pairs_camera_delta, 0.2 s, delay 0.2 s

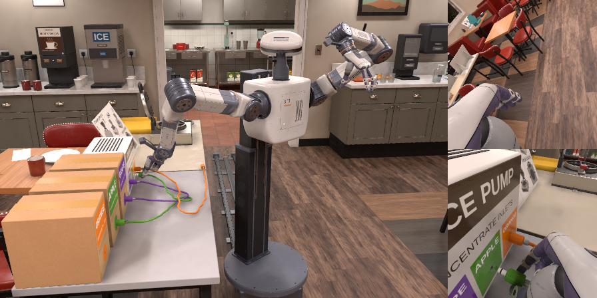R -368 114 1752, -51 83 23, -13 -33 93, 7, tips 15 30 124, 16 60 125, 7 45 63, -10 43 56, -22 42 51. L 514 -242 1491, 0 94 33, -63 -25 73, 96, tips 15 12 123, 21 -106 124, 4 -106 125, -13 -107 122, -28 -104 102. Base. Camera 739, 0 -94 -33

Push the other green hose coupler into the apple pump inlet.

R: position x=-9 y=-2 z=+0 rotation rx=-0.9 ry=-5.5 rz=+0.2 grip=-7 thumb thumb_x=+1 thumb_y=+20 thumb_z=-6 index index_x=+3 index_y=-18 index_z=-8 middle middle_x=+0 middle_y=+0 middle_z=+0 ring ring_x=+0 ring_y=+0 ring_z=+0 little little_x=+0 little_y=+0 little_z=+0 | L: position x=+0 y=+0 z=+0 | base forward=+0 left=+0 turn_left=+0.0
